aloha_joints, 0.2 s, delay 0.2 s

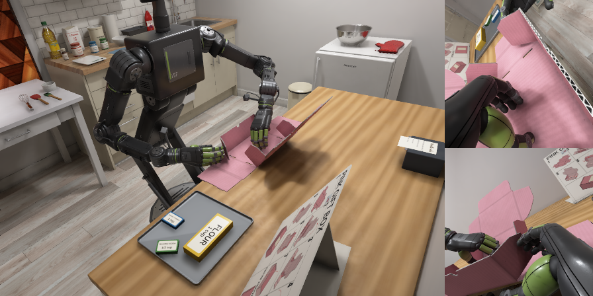R joints -28 18 0 115 116 -29 -32, 359 -125 885, 32 93 -19, 92 -25 30, 75, tips 15 2 125, 21 92 125, 4 92 125, -12 92 122, -28 94 108. L joints 54 35 -68 99 70 -55 -34, 469 41 858, 22 0 -97, -8 100 -2, 47, tips 15 -16 124, 21 -78 125, 4 -78 125, -12 -78 121, -27 -80 109. Torso joints 434. Base. Camera 1023 -828 1519, -56 62 -55, 78 63 -7
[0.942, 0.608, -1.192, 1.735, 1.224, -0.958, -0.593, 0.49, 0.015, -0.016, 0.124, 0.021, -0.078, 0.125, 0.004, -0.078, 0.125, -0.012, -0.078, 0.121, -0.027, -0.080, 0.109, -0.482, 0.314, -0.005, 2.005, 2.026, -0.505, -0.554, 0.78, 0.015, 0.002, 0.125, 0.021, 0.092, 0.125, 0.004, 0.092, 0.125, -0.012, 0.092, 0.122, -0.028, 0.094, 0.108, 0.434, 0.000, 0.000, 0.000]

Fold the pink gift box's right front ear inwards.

[0.919, 0.604, -1.202, 1.710, 1.231, -0.935, -0.619, 0.33, 0.023, -0.026, 0.123, 0.021, -0.075, 0.126, 0.004, -0.078, 0.125, -0.013, -0.079, 0.121, -0.027, -0.080, 0.109, -0.381, 0.601, -0.289, 2.094, 1.859, -0.106, -0.172, 0.52, 0.015, 0.015, 0.125, 0.021, 0.078, 0.125, 0.004, 0.077, 0.125, -0.012, 0.079, 0.122, -0.028, 0.079, 0.109, 0.433, 0.000, 0.000, 0.000]
